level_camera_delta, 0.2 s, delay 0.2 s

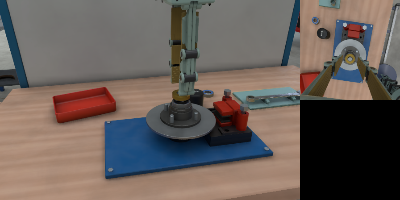R 67 207 525, 1 100 2, 17 2 -98, 58. Camera 372, -1 44 90, 100 3 0

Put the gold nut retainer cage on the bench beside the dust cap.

R500520499498500501500
